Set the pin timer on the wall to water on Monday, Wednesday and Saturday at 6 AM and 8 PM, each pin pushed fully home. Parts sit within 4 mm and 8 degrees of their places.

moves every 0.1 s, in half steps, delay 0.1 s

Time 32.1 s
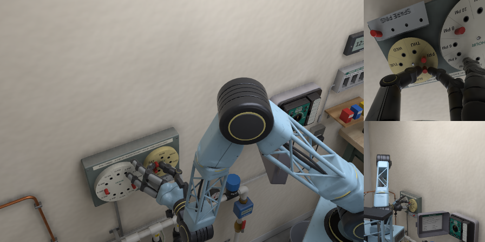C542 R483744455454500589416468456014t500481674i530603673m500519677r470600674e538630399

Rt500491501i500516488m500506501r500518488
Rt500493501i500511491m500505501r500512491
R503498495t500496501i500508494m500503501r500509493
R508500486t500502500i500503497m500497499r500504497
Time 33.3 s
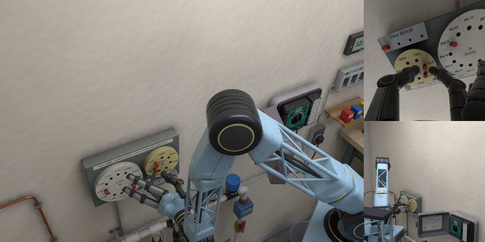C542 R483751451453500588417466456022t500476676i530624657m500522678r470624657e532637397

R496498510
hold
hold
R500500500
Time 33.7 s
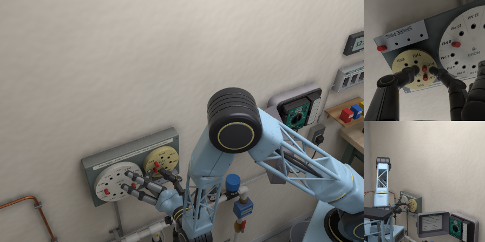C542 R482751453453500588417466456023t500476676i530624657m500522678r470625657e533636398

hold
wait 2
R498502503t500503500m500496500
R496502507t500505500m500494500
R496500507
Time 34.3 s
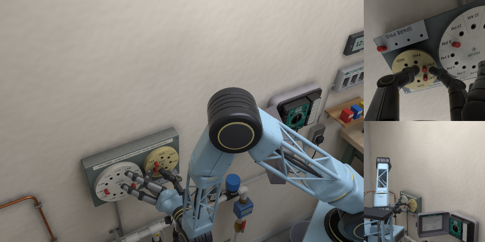C542 R482751453453500588417466456018t500478676i530624657m500519678r470625657e532637398

Rt500505500m500494500
Rt500505500m500494500
Rt500505500m500494500
Rt500504498i500499501m500492496r500499501
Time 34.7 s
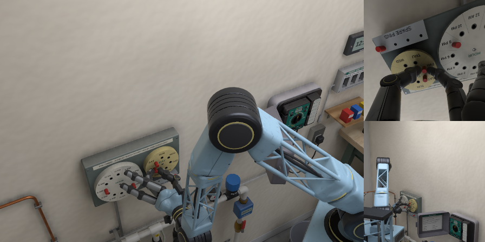C542 R482751453453500588417466456010t500482676i530624657m500515679r470625657e533637398

R502500501t500514494i500495505m500477489r500494505
R506502494t500522488i500493506m500465479r500493506
R511500481t500525487i500493506m500462477r500492506
R520500468i500492506r500492506
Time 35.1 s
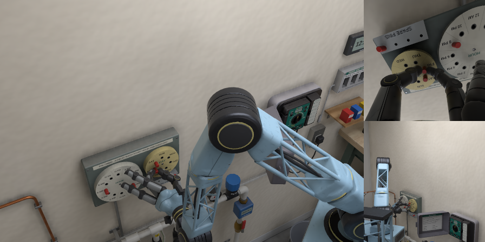C542 R482751452453500588417466456006t500484675i530618663m500513678r470618662e533637397

R527502463i500492506m500462478r500492506
R542514481497500505500t500519491i500492506m500468483r500492505
R551526508495500511500t500518492i500492505r500492505
R546528528495502511500t500516493i500492505m500472486r500492505
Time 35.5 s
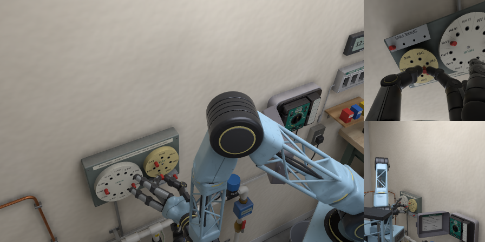C542 R491754448453500588419462456006t500484675i530609669m500514678r470608669e531638395

R530522532495502509500t500519491m500468483r500492505
R513512524t500521490i500494503m500465480r500492505
R503504518t500520491m500466482r500493504
R498500511t500515494i500494503m500474487r500494503
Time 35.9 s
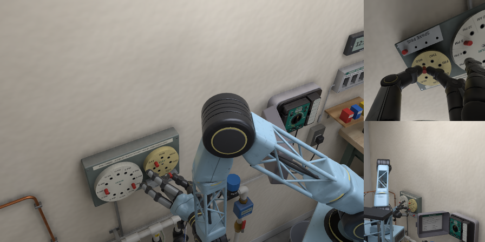C542 R494757454453500588420458458006t500484675i530601674m500513678r470599675e529641398

Rt500510496i500494503m500481492
hold
Ri500497501
hold
hold
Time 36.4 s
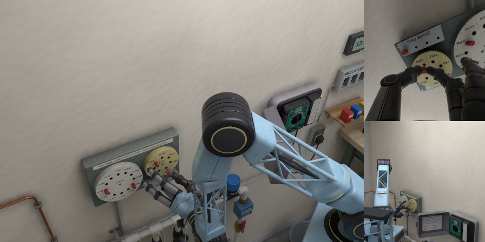C542 R494757454453500588420458458007t500484675i530595676m500514678r470595676e529641399

R499500502
R495498504
R496498507
R496496510e502498513
R496496510
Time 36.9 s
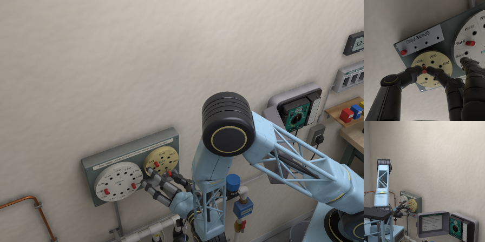C542 R493757455453500588420458458007t500484675i530595676m500514678r470595676e530640400

R495498511
R496500510
R496500510
R495500511
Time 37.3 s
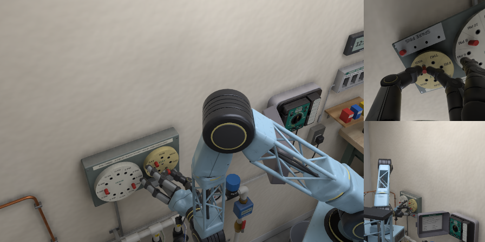C542 R493756457453500588420458458007t500484675i530595676m500514678r470595676e530640401

R495500511
R496500510
R498500511
R499498509
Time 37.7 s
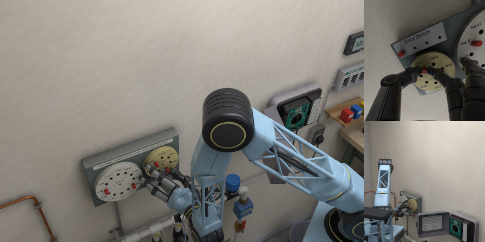C542 R492756459453500588420458458007t500484675i530595676m500514678r470595676e530640402

R499498506t500512495m500479490
Rt500514494m500475488
R499500506t500517493m500472486
Rt500519491m500468483
R500500504t500511496m500482492
R500500504502500497500t500501500m500498500
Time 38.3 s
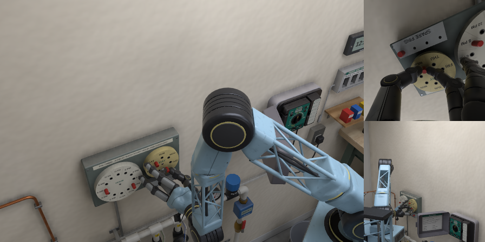C542 R491756459453500588420458458006t500484675i530595676m500514678r470595676e530640402

R501500503503500495500t500499500m500501500
Rt500499500
Rt500499500m500501500
Rt500499500m500501500
Rt500495500m500505500
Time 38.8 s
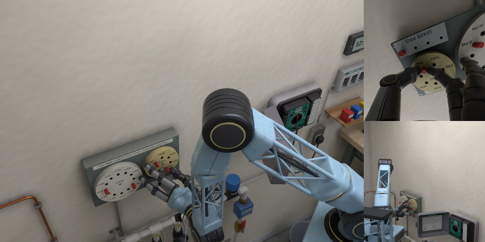C542 R492756459453500588419461457010t500482675i530595676m500515678r470595676e530640402

Rt500492500i500514492m500508500r500514492
Rt500491500i500519489m500509500r500517490
Rt500491501i500520488m500508501r500516490
Ri500517488r500516489
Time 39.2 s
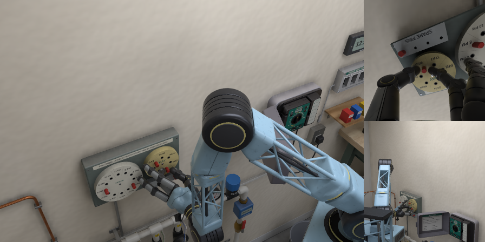C542 R492756459453500588419461457023t500476675i530609668m500522677r470608669e530640402

R501498498t500498500i500512490m500501500r500514489
R506500490t500506499i500505496m500491498r500507495
R516504477501500498500t500514496i500495504m500480493r500498501
R529514464503500495500t500520493i500493506m500471488r500495504
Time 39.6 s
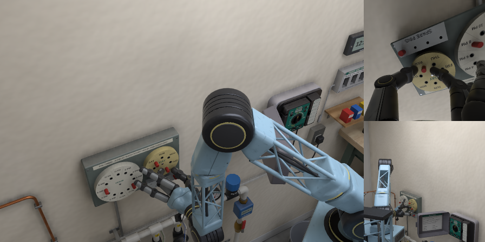C542 R492756458453500588419461457021t500475675i530622659m500519677r470620661e530641401

R536530468507500488500t500498502i500503497m500507503r500505495
R539554486513500480500t500493504m500516507r500506495
R533564511513500475500t500491503
R524560526512502477500m500507502r500503497
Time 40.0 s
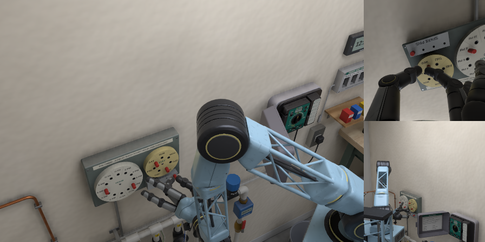C542 R500764453453500588415472454016t500479675i530623658m500518677r470618663e523650397

R511540532509502485500r500505496
R496520533i500501500
R488504530499500497500r500505496e502500524
R489498522r500505496
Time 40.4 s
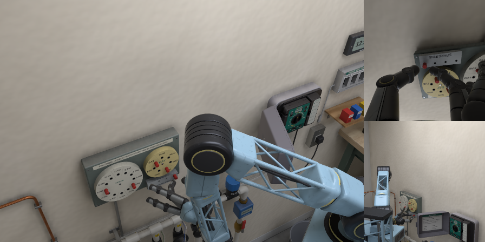C542 R501771460453499588413483454023t500476675i530626656m500522678r470621660e519656400

R493498515
hold
Rr500502498
hold
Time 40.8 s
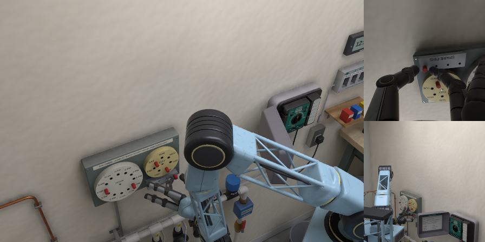C542 R500771462453500588413483454023t500476675i530625657m500522678r470623659e520656401

hold
hold
R498500503t500502501m500496500r500502498
R497500505t500504501m500494500
hold
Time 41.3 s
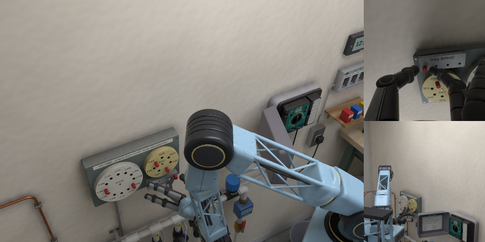C542 R499771463453500588413483454021t500476676i530625657m500520678r470622659e520656401

Rt500505500m500494500
Rt500506500m500494500
Rt500506500m500494500
Rt500503500m500499499
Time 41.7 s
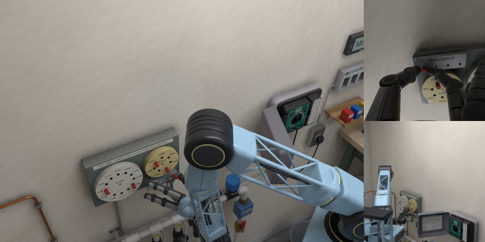C542 R499771463453500588413483454010t500481676i530625657m500515679r470622660e520656401

Rt500509496i500498502m500484493r500501499
R506500494t500518491i500495505m500469484r500498502
R509500485t500525487i500491508m500459476r500494505
R518500471i500491507r500492506
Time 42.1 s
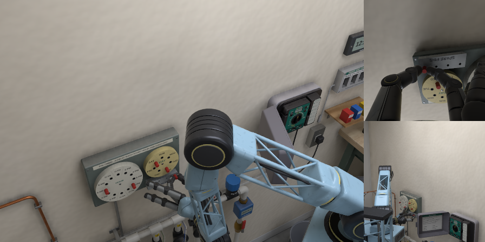C542 R500771462453500588413483454006t500484675i530621660m500514678r470620661e520656400

R520494463499500502500t500524488i500492506r500491506
R514470462496500510500i500492506r500493505
R504442467490500520500i500492505m500460476r500492505
R493420477487502525500i500492505r500492505
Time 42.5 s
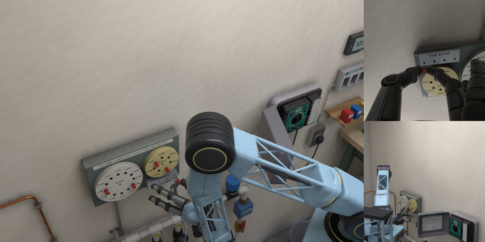C542 R503767455453500588414478454006t500485675i530611668m500514678r470610668e523650397

R487414487486502527500
R483420497486500527500i500494503r500494503e560420513
R482432503488500523500e553436516
R484446511492500516500i500495503r500496502e543452514
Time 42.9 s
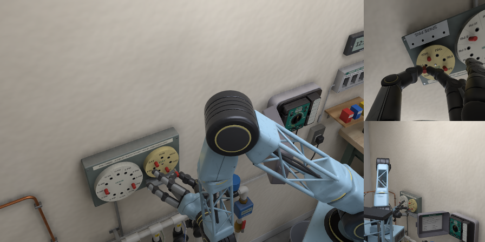C542 R500751452453501588420458458006t500485675i530603673m500514678r470602673e535633399

R484462514495500511500i500495502r500496502
R487480513498500508500
R491494511
R496498507i500497501r500497501
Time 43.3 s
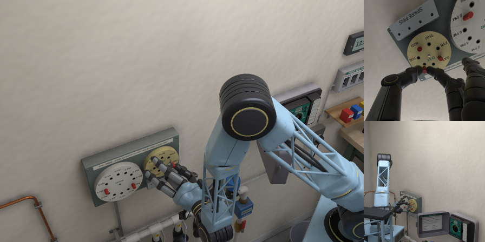C542 R497744455454500589423450460006t500485675i530597675m500514678r470598675e539629400

hold
hold
hold
hold
R499500502
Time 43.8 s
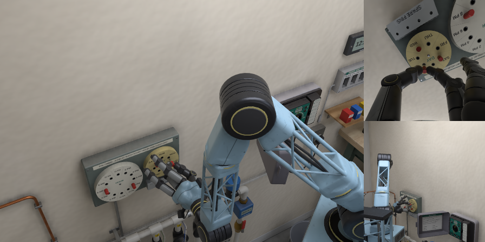C542 R497744455453500589423450459006t500485675i530595676m500514678r470595676e539629401

R500500504
R498500508
R498498511
R498496511
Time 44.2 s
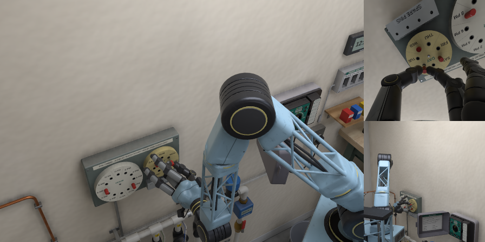C542 R496744457454500589423450460006t500485675i530595676m500514678r470595676e539629401

R496496510
R495498511
R495500511
R495500511
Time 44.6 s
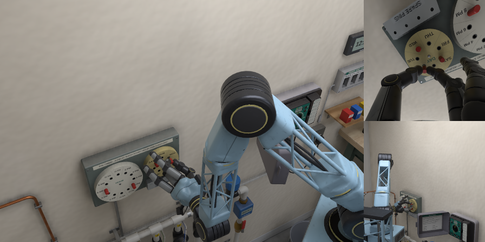C542 R495744459453500589423450459006t500485675i530595676m500514678r470595676e540628402

R495500511
R495500511
R496500510
R498500508
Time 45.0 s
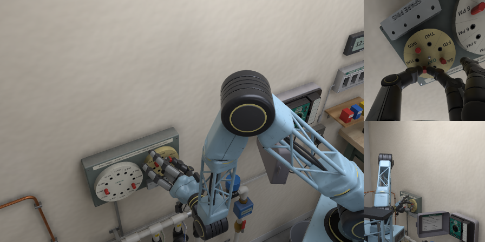C542 R494744460453500588423450459006t500485675i530595676m500514678r470595676e540629403

hold
hold
R500500504501500498500t500513494m500476489
R501500503501500494500t500501499m500497499
Rt500499500m500501500
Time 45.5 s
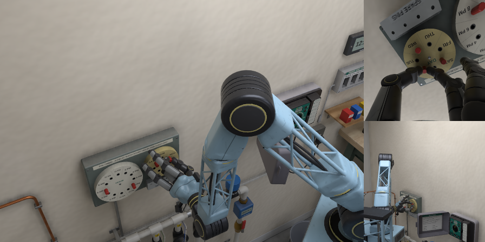C542 R494744460453500588423451459006t500484675i530595676m500514678r470595676e540628403

R501500503501500498500
Rt500500499m500501500
Rm500501500
Rt500496500m500504500
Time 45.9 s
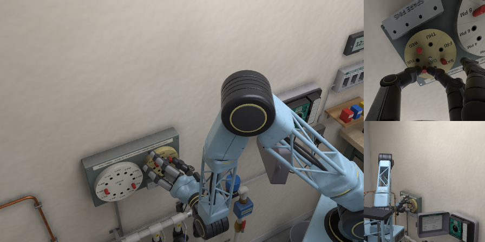C542 R494744461453500588422453459010t500482675i530595676m500515678r470595676e540629403

Rt500492500i500514493m500509500r500515492
Rt500491500i500517491m500509500r500520489
Rt500492501i500517490m500508501r500520488
Rt500493501i500516489m500507501r500515489
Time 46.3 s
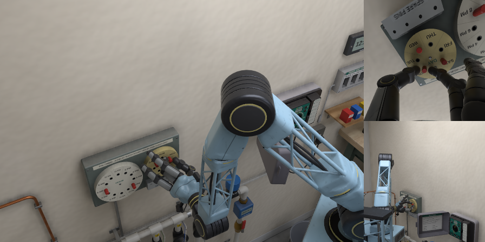C542 R494744461453500588422453459024t500475675i530608669m500522678r470610668e540628403

R504500493t500491500i500513490m500509500r500510492
R509498482t500488500i500510492m500513500r500507494
R515494460502500497500t500490500
R517486445500498493500t500492500m500507500r500502498
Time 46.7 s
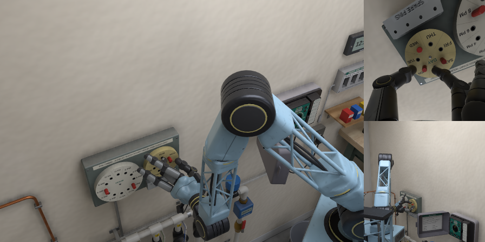C542 R496743458453500588422453459045t500465676i530623658m500533678r470623659e540628401

R511478443492494483500t500492500m500507500e555450503
R505470454483490473500t500492500m500507500r500501499e590424536
R501464461478486470500t500495500e613412545
R499464460477484469500e622414537
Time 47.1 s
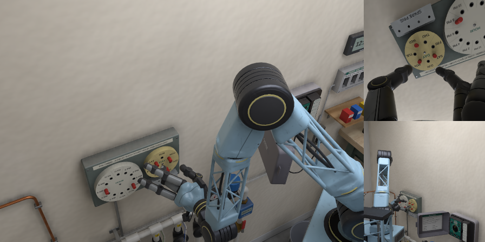C542 R498739447450513585418461457062t500456676i530624657m500541678r470624657e556615405

R497464456477486469500e628422529
R497464458475488468500e632432517
R496464460474488470500e630438495
R496466460476490471500e615448472
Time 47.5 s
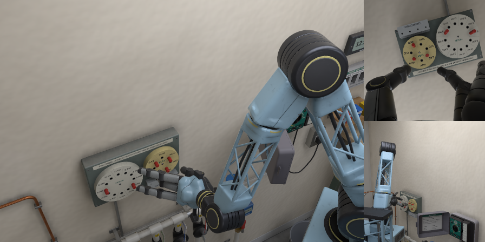C542 R497733438448538577415473455064t500455676i530624657m500543678r470624657e581601408

R495470462478490475500e596460465
R495476469482492480500
R498480480484496483500
R497486486488498488500
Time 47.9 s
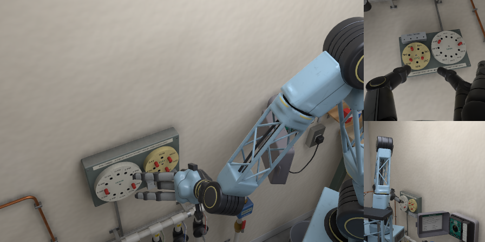C542 R497728431452556568413482454064t500455676i530624657m500543678r470624657e596595402

R496492491
R499498497497500498500
R500500500
hold
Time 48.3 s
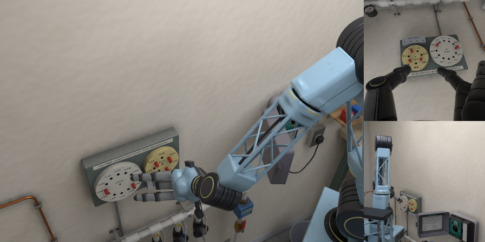C542 R496727429454561565413483454064t500455676i530624657m500543678r470624657e599594401

hold
hold
hold
hold
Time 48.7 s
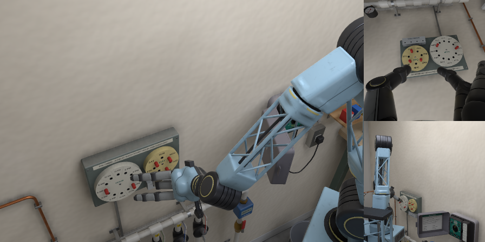C542 R496727429454561565413483454064t500455676i530624657m500543678r470624657e599594401

hold
hold
hold
hold
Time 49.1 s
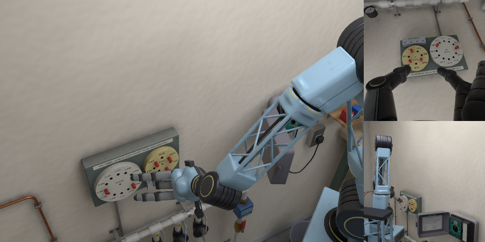C542 R496727429454561565413483454064t500455676i530624657m500543678r470624657e599594401

hold
hold
hold
hold
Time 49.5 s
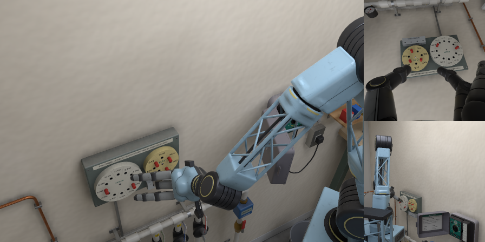C542 R496727429454561565413483454064t500455676i530624657m500543678r470624657e599594401

done
